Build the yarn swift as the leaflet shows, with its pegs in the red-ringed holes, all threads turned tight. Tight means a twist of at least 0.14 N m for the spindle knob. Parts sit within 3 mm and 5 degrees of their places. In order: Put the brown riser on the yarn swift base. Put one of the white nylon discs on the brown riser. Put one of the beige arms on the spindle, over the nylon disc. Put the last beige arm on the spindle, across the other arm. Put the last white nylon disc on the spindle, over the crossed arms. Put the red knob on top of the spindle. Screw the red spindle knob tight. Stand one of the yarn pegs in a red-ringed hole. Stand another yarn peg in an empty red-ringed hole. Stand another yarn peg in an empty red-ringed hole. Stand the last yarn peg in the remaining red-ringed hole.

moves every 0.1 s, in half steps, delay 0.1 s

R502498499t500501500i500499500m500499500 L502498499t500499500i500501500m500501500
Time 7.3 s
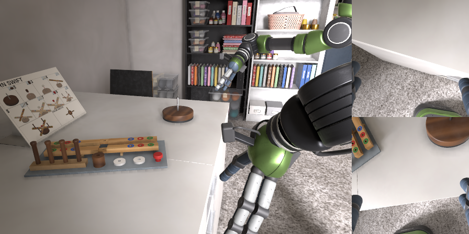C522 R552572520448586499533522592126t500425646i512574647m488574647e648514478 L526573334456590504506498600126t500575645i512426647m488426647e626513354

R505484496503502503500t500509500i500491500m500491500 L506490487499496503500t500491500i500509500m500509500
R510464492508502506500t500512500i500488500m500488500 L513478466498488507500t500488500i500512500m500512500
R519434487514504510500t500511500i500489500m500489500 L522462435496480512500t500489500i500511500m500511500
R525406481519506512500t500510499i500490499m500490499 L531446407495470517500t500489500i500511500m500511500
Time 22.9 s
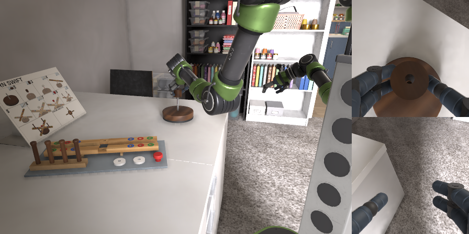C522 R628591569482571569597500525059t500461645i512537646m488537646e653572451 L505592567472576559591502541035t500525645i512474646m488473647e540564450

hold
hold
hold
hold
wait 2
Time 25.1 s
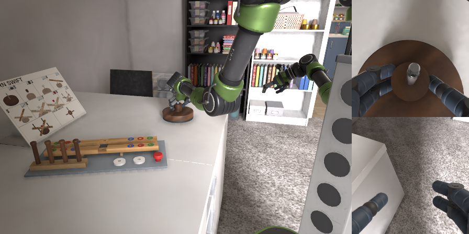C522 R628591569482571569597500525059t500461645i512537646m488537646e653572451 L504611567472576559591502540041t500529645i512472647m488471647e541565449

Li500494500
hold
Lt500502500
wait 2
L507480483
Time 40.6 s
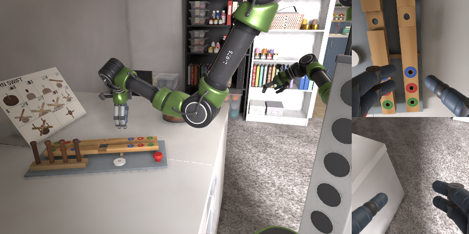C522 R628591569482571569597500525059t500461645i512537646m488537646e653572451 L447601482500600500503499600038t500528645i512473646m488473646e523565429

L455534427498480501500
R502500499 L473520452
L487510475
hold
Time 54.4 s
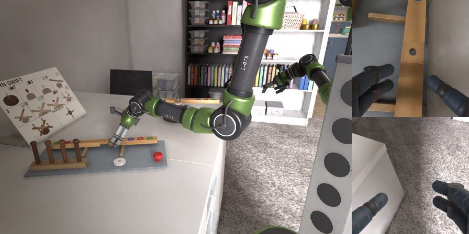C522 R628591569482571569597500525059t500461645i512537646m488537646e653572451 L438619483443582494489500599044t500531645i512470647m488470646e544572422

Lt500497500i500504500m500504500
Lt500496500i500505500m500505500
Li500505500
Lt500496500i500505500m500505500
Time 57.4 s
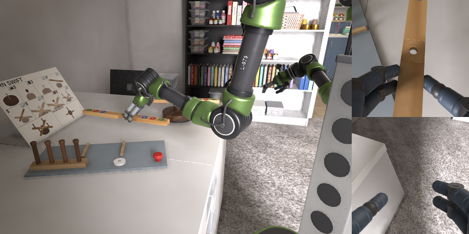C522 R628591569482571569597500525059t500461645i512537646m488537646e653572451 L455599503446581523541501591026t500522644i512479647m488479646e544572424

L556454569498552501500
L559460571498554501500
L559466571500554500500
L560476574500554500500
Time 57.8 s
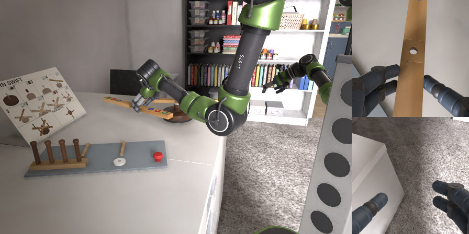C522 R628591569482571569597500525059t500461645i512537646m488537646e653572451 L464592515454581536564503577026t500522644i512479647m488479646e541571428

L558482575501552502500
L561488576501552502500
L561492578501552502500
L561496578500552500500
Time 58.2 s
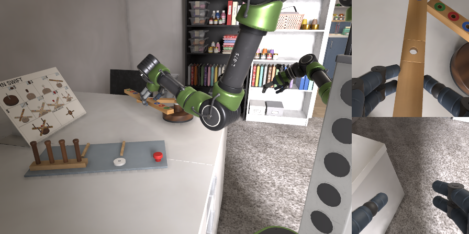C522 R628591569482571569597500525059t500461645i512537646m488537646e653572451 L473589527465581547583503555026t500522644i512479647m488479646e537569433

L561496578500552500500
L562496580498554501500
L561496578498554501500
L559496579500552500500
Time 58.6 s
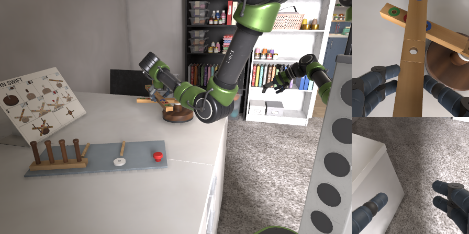C522 R628591569482571569597500525059t500461645i512537646m488537646e653572451 L483589539479581554595504530026t500522644i512479647m488479646e533566441

L557496573500548500500
L549496561501542502500
L540496547501534502500
L525496529
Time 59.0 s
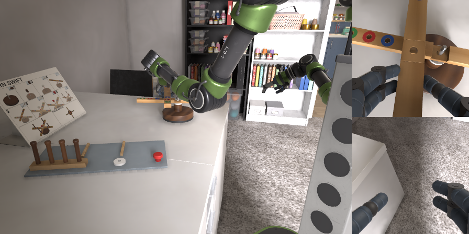C522 R628591569482571569597500525059t500461645i512537646m488537646e653572451 L491589550493582557600504507026t500522644i512479647m488479646e529561451

hold
L506498504
hold
hold
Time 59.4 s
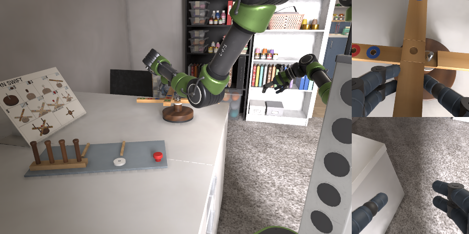C522 R628591569482571569597500525059t500461645i512537646m488537646e653572451 L495589555499582558600505495026t500522644i512479647m488479646e528559454

hold
L523502505502500495500
L541508509503500490500
L550516510505500490500
L544520510505498490500
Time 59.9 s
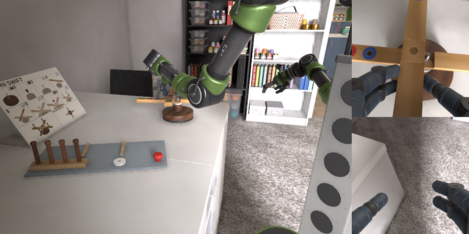C522 R628591569482571569597500525059t500461645i512537646m488537646e653572451 L498590556501581558600503495026t500522644i512479647m488479646e529559454

L529526505
L515530501
L506534500
L502534499
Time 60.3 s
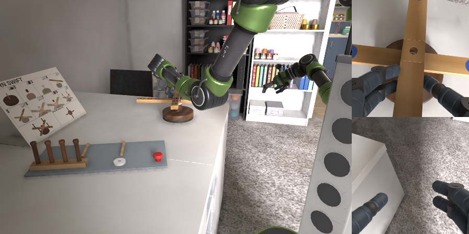C522 R628591569482571569597500525059t500461645i512537646m488537646e653572451 L503594557504580560600499496026t500522644i512479647m488479646e531561453

L501534497
L501532497
L501522497
Lt500481493
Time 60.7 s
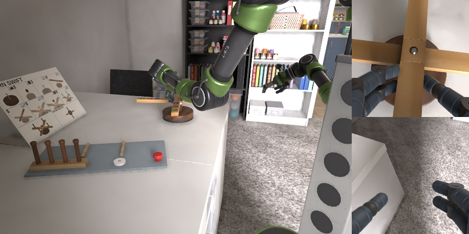C522 R628591569482571569597500525059t500461645i512537646m488537646e653572451 L503598557504580560600499496026t500522644i512479646m488479646e531561453

hold
L501510497
hold
hold
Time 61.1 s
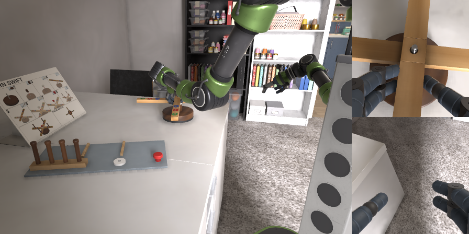C522 R628591569482571569597500525059t500461645i512537646m488537646e653572451 L503600557504580560600498496026t500522644i512479646m488479647e532561452

hold
hold
hold
hold
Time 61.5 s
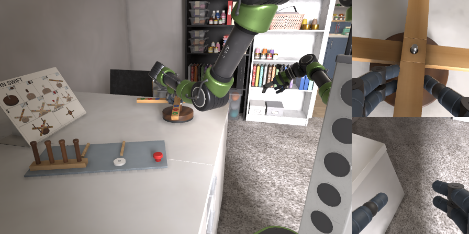C522 R628591569482571569597500525059t500461645i512537646m488537646e653572451 L504601557504580560600499496026t500522644i512479646m488479646e532561452

L501500497
hold
hold
L497496499
L497494497
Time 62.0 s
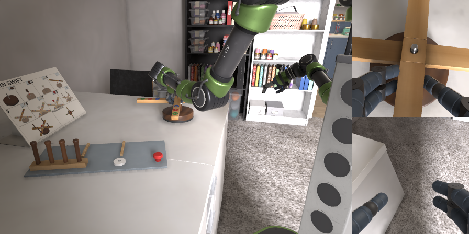C522 R628591569482571569597500525059t500461645i512537646m488537646e653572451 L504601557504580560600499496026t500522644i512479646m488479646e532561452

L496492495
L498494494
L502496495
L504498494
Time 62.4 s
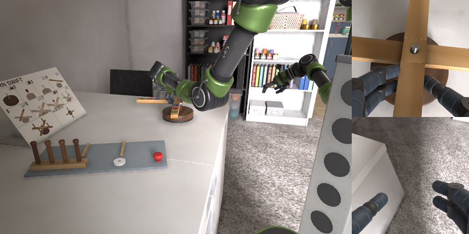C522 R628591569482571569597500525059t500461645i512537646m488537646e653572451 L503600557504580560600499495026t500523644i512480646m488479646e531561452

L508498497
L506498500
L504498501
L503498503
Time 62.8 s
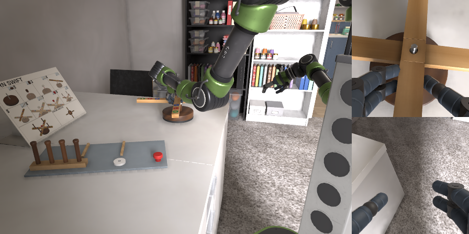C522 R628591569482571569597500525059t500461645i512537646m488537646e653572451 L504600557504580560600499496026t500522644i512479646m488479646e532561452

L499498503
L497498503
L496498499
L495498498
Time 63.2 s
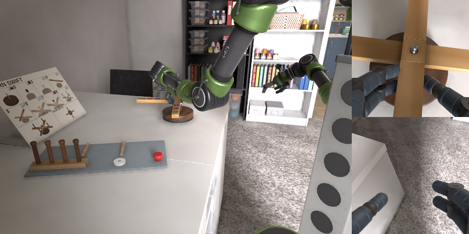C522 R628591569482571569597500525059t500461645i512537646m488537646e653572451 L504601557504580560600498496026t500522644i512479646m488479646e532561452

L496498495
L500498494
L502500495
L503500497
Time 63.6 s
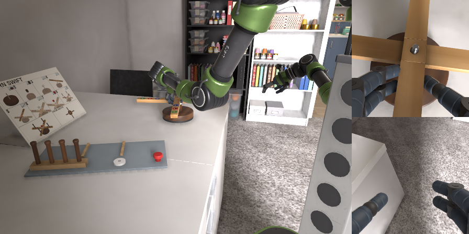C522 R628591569482571569597500525059t500461645i512537646m488537646e653572451 L503601557504580560600499495026t500523644i512480646m488479646e531561452

L504500499
hold
hold
hold
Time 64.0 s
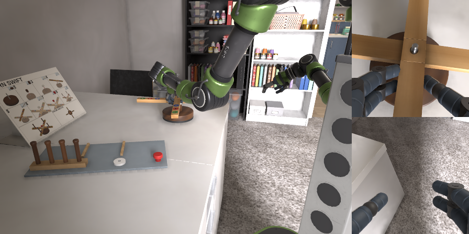C522 R628591569482571569597500525059t500461645i512537646m488537646e653572451 L503601557504580560600499496026t500522644i512479646m488479646e532561452

L497494499
L496492499
L497492497
L500494494m500519493
L502496493
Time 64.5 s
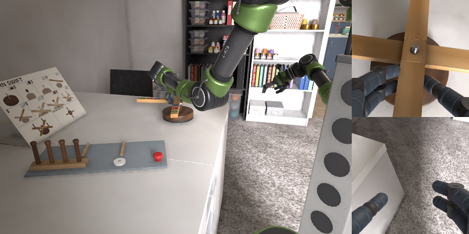C522 R628591569482571569597500525059t500461645i512537646m488537646e653572451 L503600557504580560600499496026t500523644i512480646m488479646e531561452

L504498494
L508498497
L506498500
L504498501
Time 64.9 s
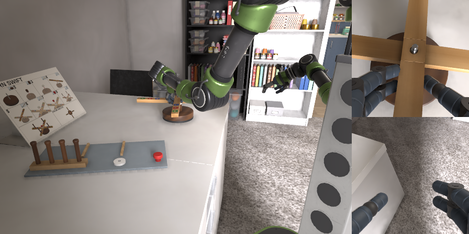C522 R628591569482571569597500525059t500461645i512537646m488537646e653572451 L503600557504580560600499496026t500523644i512479646m488479646e532561452

L503498503
L499498504
L497498503
L496498499
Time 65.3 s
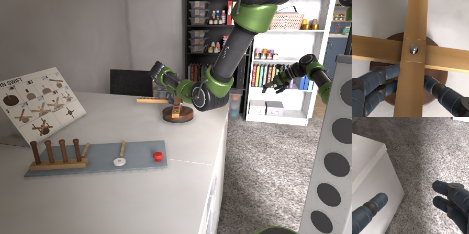C522 R628591569482571569597500525059t500461645i512537646m488537646e653572451 L504600557504580560600499496026t500522644i512479646m488479646e532561452

L495498498
L496498495
L500500494
L502500495
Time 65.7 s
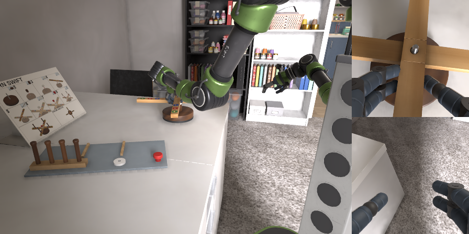C522 R628591569482571569597500525059t500461645i512537646m488537646e653572451 L503600557504580560600498495026t500523644i512480646m488480646e531561453

L503502497
L504500499
hold
L502498499
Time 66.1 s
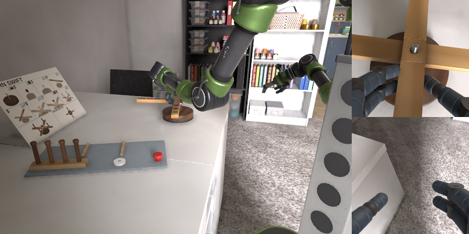C522 R628591569482571569597500525059t500461645i512537646m488537646e653572451 L503601557504580560600499496026t500523644i512480646m488480646e532561452

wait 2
L501496497498502501500
L501496497497502503500
L500494500
L500494500495500504500
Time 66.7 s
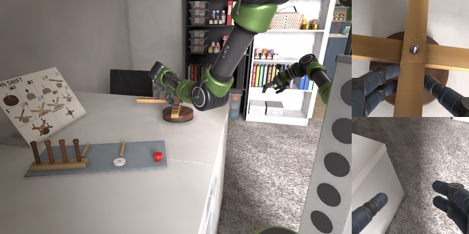C522 R628591569482571569597500525059t500461645i512537646m488537646e653572451 L503601557504581559600499495026t500523644i512480646m488480646e531561453

L500492500494500502500
L500492500494500502500
L500494500494500502500
hold
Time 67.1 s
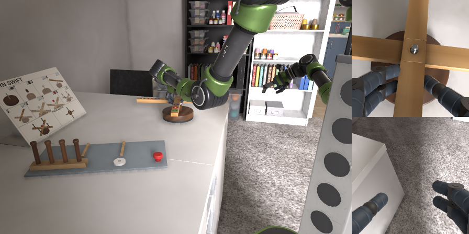C522 R628591569482571569597500525059t500461645i512537646m488537646e653572451 L503600557503582557600500495026t500523644i512480646m488480646e531560454

L502502499496500501500
L502506499
L502508499
hold
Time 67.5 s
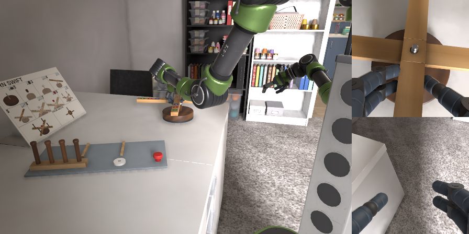C522 R628591569482571569597500525059t500461645i512537646m488537646e653572451 L503601557502584554600501495026t500523644i512480646m488480646e531560455

hold
hold
hold
L499500498
L499504498t500485496i500514496m500514495
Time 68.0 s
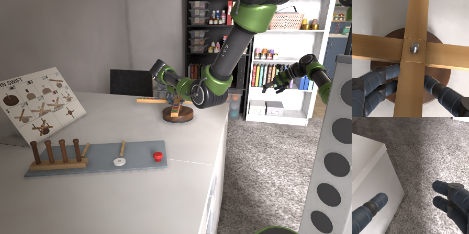C522 R628591569482571569597500525059t500461645i512537646m488537646e653572451 L503602557502584554600501495026t500523644i512480646m488480646e531560455

Lt500495499i500505499m500505499
Lt500501500i500499500m500499500
Lt500502500i500498500m500498500
Lt500503500i500496500m500496500
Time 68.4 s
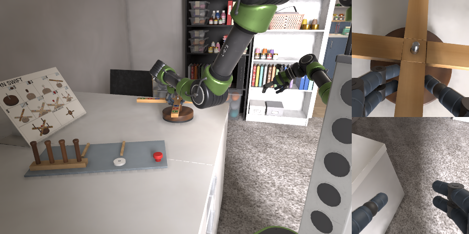C522 R628591569482571569597500525059t500461645i512537646m488537646e653572451 L503602557502584554600501495030t500525645i512478647m488478647e531560455

L502500499t500503500i500496500m500496500
Lt500505500i500494500m500494500
Lt500503500
hold
hold
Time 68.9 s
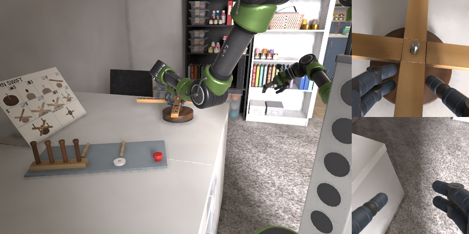C522 R628591569482571569597500525059t500461645i512537646m488537646e653572451 L503602557502584554600501495040t500530645i512473647m488473647e531560455

Li500499500
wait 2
L500478483
L496458465500498500500i500501500
L484446436497488497500t500499500m500501500
L468446409491476493500
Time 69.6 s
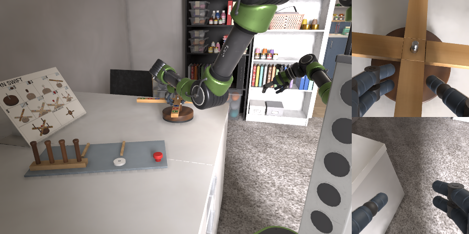C522 R628591569482571569597500525059t500461645i512537646m488537646e653572451 L503600555502584554600501495042t500530645i512471647m488471647e532561453

L455456391488466489500
L448464381485458488500
L442474376485454486500
L441480374485452486500
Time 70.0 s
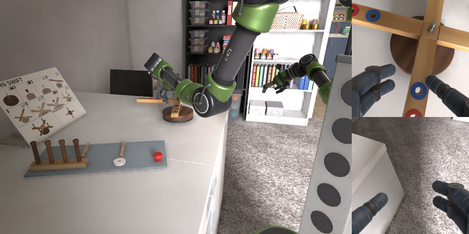C522 R628591569482571569597500525059t500461645i512537646m488537646e653572451 L497593541497587550599497510040t500529645i512472647m488472647e533565445

L439484375485452486500
L439488375485452486500
L439492375485452486500
L439496375485452486500
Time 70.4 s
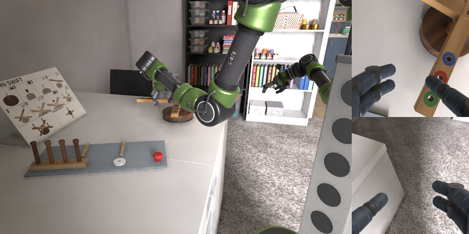C522 R628591569482571569597500525059t500461645i512537646m488537646e653572451 L487590521492591541593492536040t500529645i512472647m488472647e534568436

L439498375485454486500
L439498375483454487500
L439498375483454487500
L439500375483452487500
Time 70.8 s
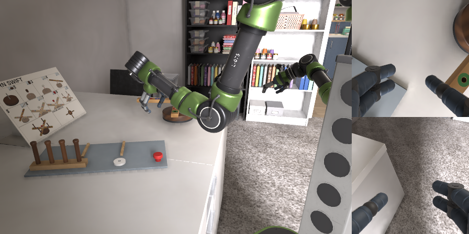C522 R628591569482571569597500525059t500461645i512537646m488537646e653572451 L477590502490594531580489558040t500529645i512472647m488472647e535569429

L440506377485452486500
L441514379485452486500
L442526383485452486500
L443538386483452487500
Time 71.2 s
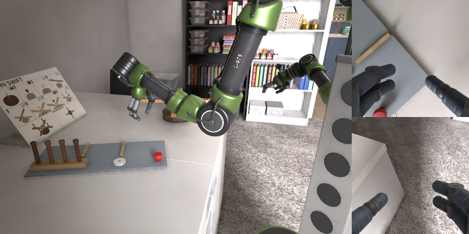C522 R628591569482571569597500525059t500461645i512537646m488537646e653572451 L467591483491597521562489578040t500529645i512472647m488472647e534570424

L446552389483452487500
L448562393483452487500
L449568397483454487500
L451568403485456488500
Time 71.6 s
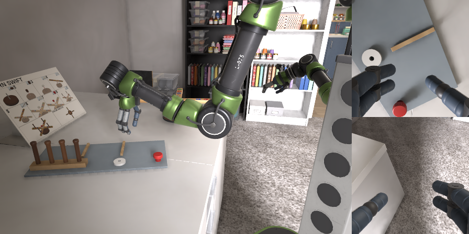C522 R628591569482571569597500525059t500461645i512537646m488537646e653572451 L458598466494599510539493592040t500529645i512472647m488472647e533570421

L458560417486462490500
L469546435489470493500
L482528460
L492514477
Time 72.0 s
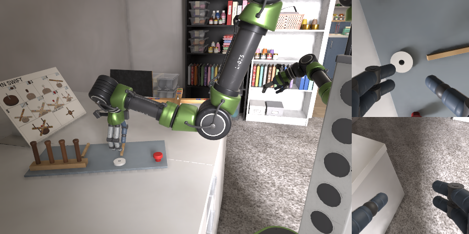C522 R628591569482571569597500525059t500461645i512537646m488537646e653572451 L450608452499600502518498598040t500529645i512472647m488472647e531569419

hold
hold
hold
hold
hold
